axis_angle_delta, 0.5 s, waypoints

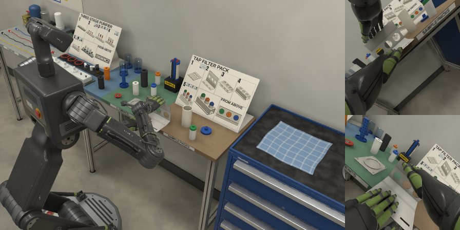R 485 -106 898, 30 19 -93, 86 36 35, 31, tips 56 104 75, 26 146 94, 5 153 102, -18 144 98, -39 123 85. L 394 -101 796, 43 -7 -90, -89 13 -44, 29, tips 55 -104 74, 27 -143 97, 4 -154 102, -18 -145 97, -40 -123 86. Base. Camera -447 -1160 1945, 58 55 -60, 71 -70 4

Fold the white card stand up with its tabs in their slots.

right position: 0.6 -0.6 -3.2; rotation: 0.23 0.17 0.96 6.2; gripper: 2.9; thumb: 0.0 0.0 0.0; index: 0.3 -0.4 0.5; middle: 0.0 0.0 0.0; ring: 0.0 0.1 0.0; little: 0.0 -0.1 0.2
left position: -0.3 0.1 -0.6; rotation: 0.27 0.96 0.03 1.7; gripper: 1.4; thumb: 0.1 0.0 0.1; index: 0.0 0.7 0.7; middle: -0.1 0.4 0.4; ring: -0.1 0.2 0.2; little: 0.0 0.0 0.0
base: 0.0 0.0 0.0
